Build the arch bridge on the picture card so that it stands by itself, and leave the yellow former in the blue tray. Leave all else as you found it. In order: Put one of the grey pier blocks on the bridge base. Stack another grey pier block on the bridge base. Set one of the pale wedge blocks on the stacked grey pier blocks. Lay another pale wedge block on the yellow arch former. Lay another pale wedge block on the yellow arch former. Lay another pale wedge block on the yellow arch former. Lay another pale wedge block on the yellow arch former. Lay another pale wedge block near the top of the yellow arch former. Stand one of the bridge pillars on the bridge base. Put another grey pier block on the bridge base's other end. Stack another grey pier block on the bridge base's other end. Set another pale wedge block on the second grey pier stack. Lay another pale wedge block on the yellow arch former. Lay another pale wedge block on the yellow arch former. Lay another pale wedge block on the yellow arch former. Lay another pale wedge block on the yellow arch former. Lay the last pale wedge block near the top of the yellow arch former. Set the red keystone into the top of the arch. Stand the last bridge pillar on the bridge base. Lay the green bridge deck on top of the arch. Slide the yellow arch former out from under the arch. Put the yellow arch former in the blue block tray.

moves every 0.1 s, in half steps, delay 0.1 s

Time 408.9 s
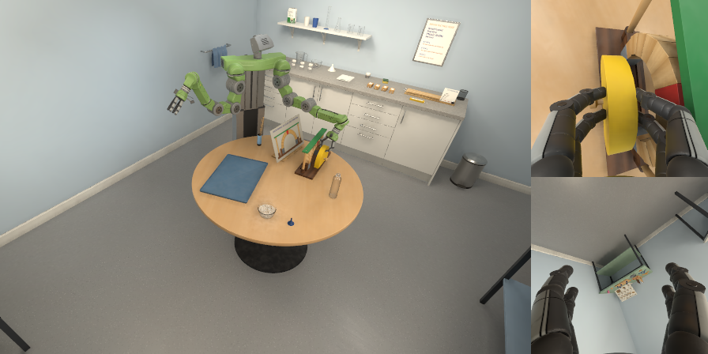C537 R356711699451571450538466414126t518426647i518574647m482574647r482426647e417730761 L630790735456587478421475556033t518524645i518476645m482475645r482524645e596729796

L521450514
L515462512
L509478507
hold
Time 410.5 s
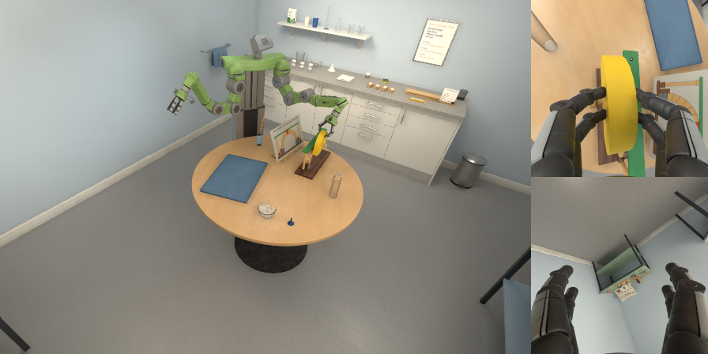C537 R356711699451571450538466414126t518426647i518574647m482574647r482426647e417730761 L616748717458587475418475551032t518524645i518476645m482475645r482524645e590707789

L449410450498494500500
L447410450498496500500
R500498504 L441418453498496500500
L430426454498494500500
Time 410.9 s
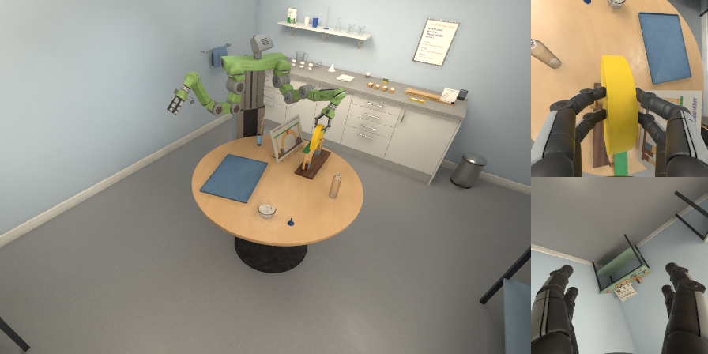C537 R356711699451571450538466414126t518426647i518574647m482574647r482426647e417730761 L605730705459587474416475548032t518524645i518476645m482475645r482524645e586697782

L418442455500492500500
L408454458500492500500
L397472463498492500500
L393482469498492500500
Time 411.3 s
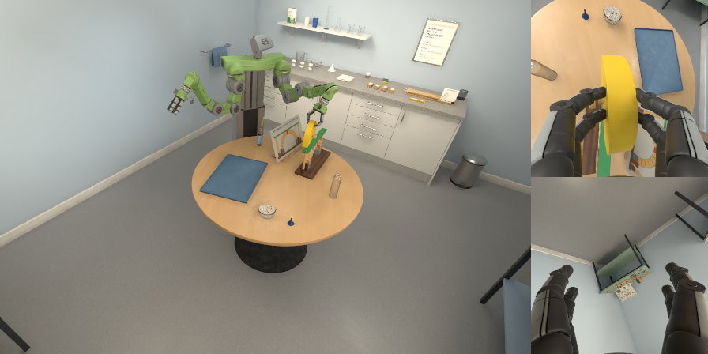C537 R356711699451571450538466414126t518426647i518574647m482574647r482426647e417730761 L587719695461587471413475544032t518524645i518476645m482475645r482524645e578691777

L392492473498492502500
L394494473498492502500
L394496473500492500500
L392496473500492500500t501471487i499542478m499542478r499460479
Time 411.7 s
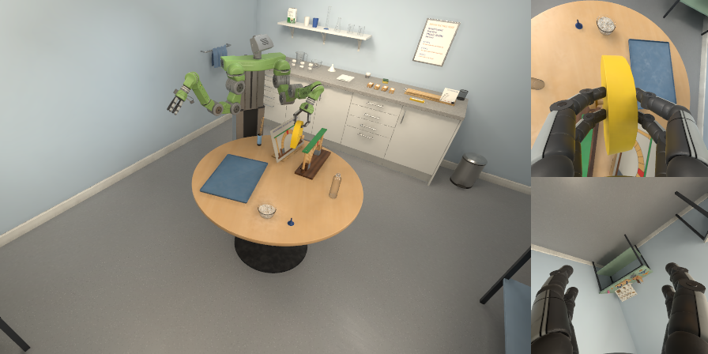C537 R356711699451571450538466414126t518426647i518574647m482574647r482426647e417730761 L564718687463587468411476538032t518524645i518476645m482475645r482524645e565693775

L390496472500492500500i499542478m499542478r499460479
L392494473498492500500i499542478m499542478r499460479
L392494473498492500500i499542478m499542478r499460479
L394496475498492500500i499542478m499542478r499460479
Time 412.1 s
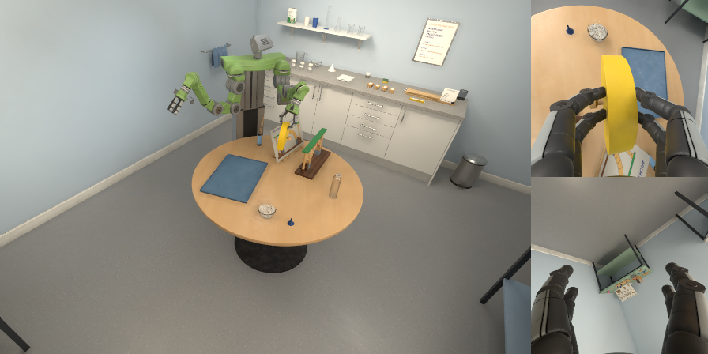C537 R356711699451571450538466414126t518426647i518574647m482574647r482426647e417730761 L541718680465588466409476533032t519524645i518475645m482475645r482524645e553694772

L394498475498492500500i499542478m499542478r499460479
L394502477498492502500i499542478m499542478r499460479
L393516483498492502500i499542478m499542478r499460479
L399532489498492500500i499542478m499542478r499460479
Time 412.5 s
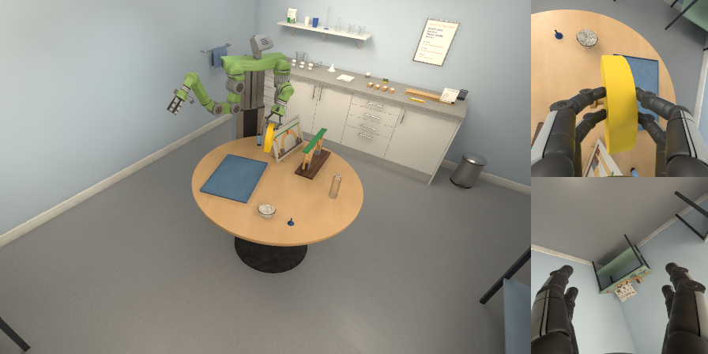C537 R356711699451571450538466414126t518426647i518574647m482574647r482426647e417730761 L518719673467587464407476528032t519524645i518475645m482475645r482524645e541693768

L408552498498492500500i499542478m499542478r499460479
L417566507498492500500i499542478m499542478r499460479
L428578517500494500500i499542478m499542478r499460479
L435586521500494500500i499542478m499542478r499460479
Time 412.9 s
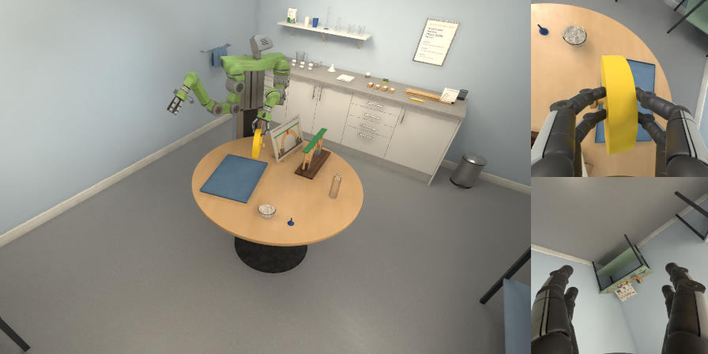C537 R356711699451571450538466414126t518426647i518574647m482574647r482426647e417730761 L498732672470588462405477522032t519524645i518475645m482475645r482524645e531700768

L439588522i499542478m499542478r499460479
L439588522498496500500
L439588522498494500500
L437590524
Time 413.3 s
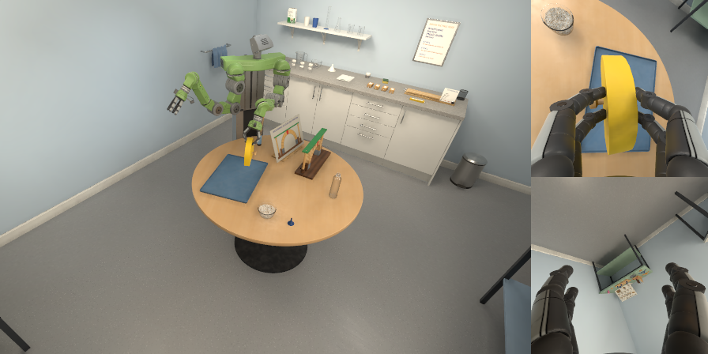C537 R356711699451571450538466414126t518426647i518574647m482574647r482426647e417730761 L484751676471588461404477519032t519524645i518475646m482475645r482524645e524713772

L437588524500496500500
L439588522500494502500
L441586522
L446580520498496500500
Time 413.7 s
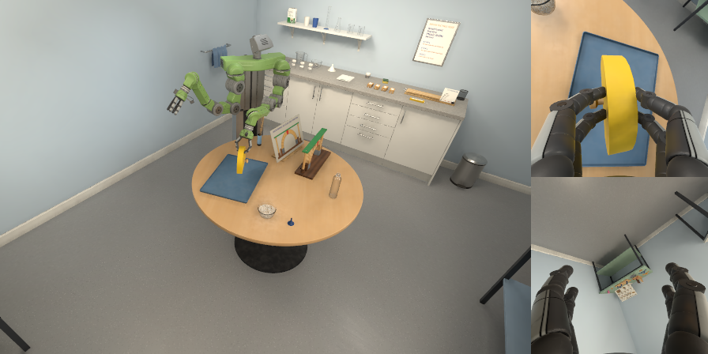C537 R356711699451571450538466414126t518426647i518574647m482574647r482426647e417730761 L471771680473588460404477515032t519524645i518475646m482475645r482524645e517723776

L456562517498496500500
L470542515
L485518508
hold
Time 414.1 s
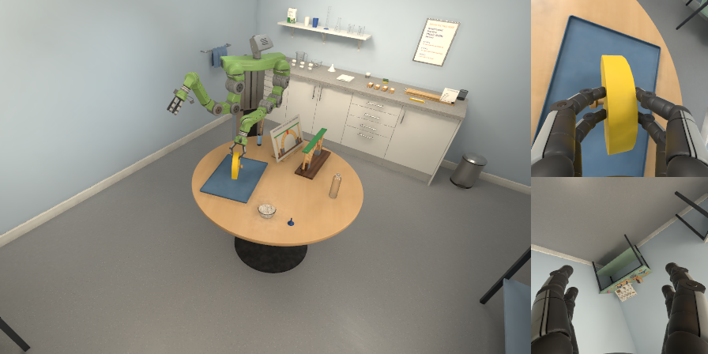C537 R356711699451571450538466414126t518426647i518574647m482574647r482426647e417730761 L462784682474588459404477513032t519524645i518475646m482475645r482524645e513729778

hold
hold
hold
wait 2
L504494504
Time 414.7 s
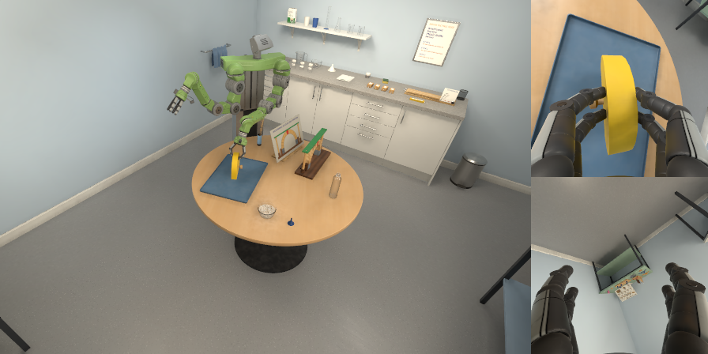C537 R356711699451571450538466414126t518426647i518574647m482574647r482426647e417730761 L462784682474587459404477513032t519524645i518475646m482475645r482524645e512729778

hold
hold
hold
L502514504
L502532504500500498500
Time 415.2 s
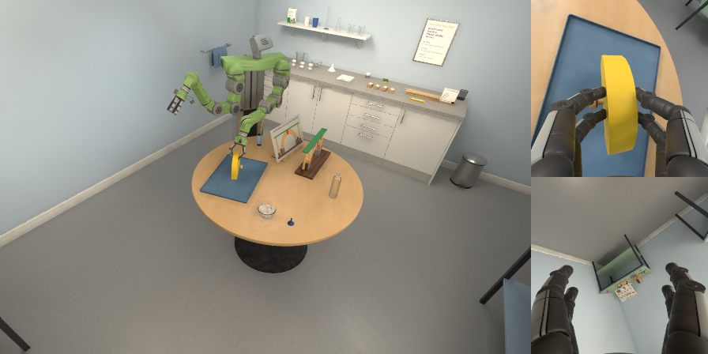C537 R356711699451571450538466414126t518426647i518574647m482574647r482426647e417730761 L462784682474587459404477513032t519524645i518475646m482475645r482524645e512729778

L502542504
L502534504
L501526506
L502516504498500498500
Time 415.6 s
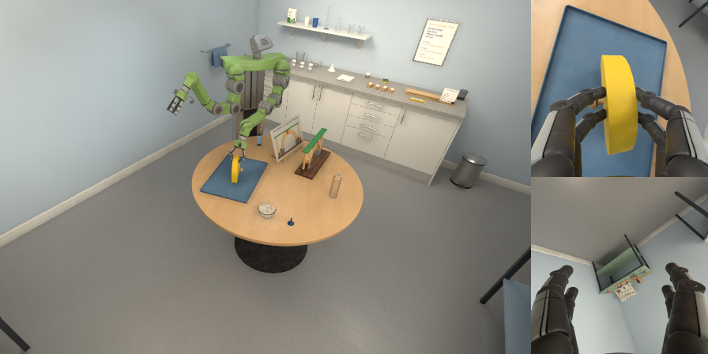C537 R356711698451571450538466414126t518426647i518574647m482574647r482426647e417730761 L462793682474588460403478513032t519524645i518475646m482475645r482524645e512732777

L502512504
L502512504
hold
L502498504
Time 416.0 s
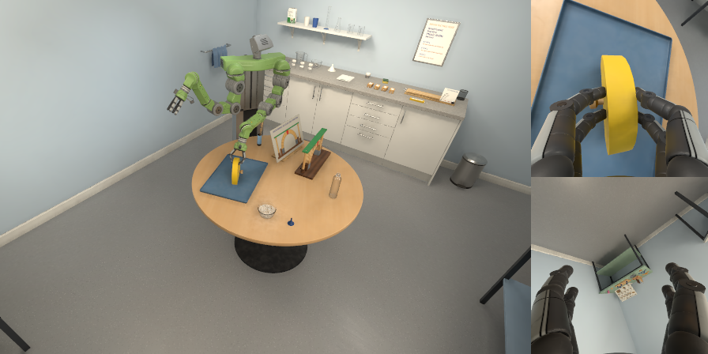C537 R356711699451571450538466414126t518426647i518574647m482574647r482426647e417730761 L462797682475588459403479513032t519524645i518475646m482475645r482524645e512733777

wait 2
L502498504t500478492i499533485m499534485r499468486
Lt500492498i500512497m500512497r500488497
Lt500501500i500499500m500499500r500500501
Lt500501500i500499500r500501500
Lt500502500i500499500m500499500r500501500
L502500502t500502500i500499500m500499500r500502500
Lt500506500i500495500m500495500r500506500
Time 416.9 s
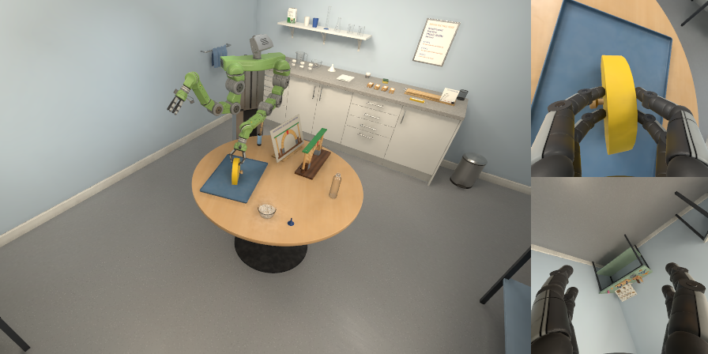C537 R356711699451571450538466414126t518426647i518574647m482574647r482426647e417730761 L462797682475588459403479513038t519526646i518472646m482472646r482526646e512733777

Lt500508500i500491500m500491500r500510500
Lt499507500m500493500
Lt499504501i500495501m500496501r500505501
Li500499500
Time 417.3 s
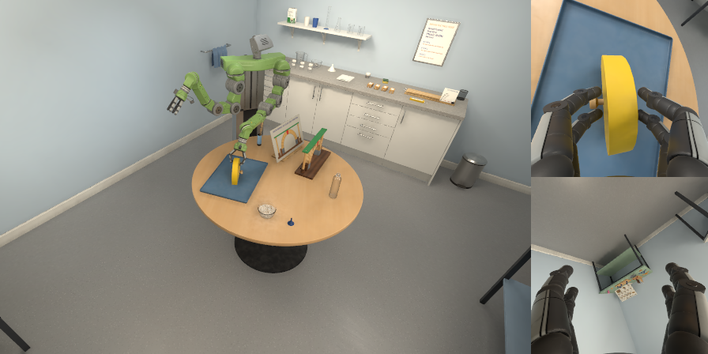C537 R356711699451571450538466414126t518426647i518574647m482574647r482426647e417730761 L462797682475588459403479513052t519534646i518466646m482466646r482534646e512733777

Lt500501501
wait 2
L500484504t500505500i500494500m500494500r500505500
L500466504t500511500i500488500m500489500r500511500
Re498498498 L500452502t500516500i500484500m500484500r500516500e500496500
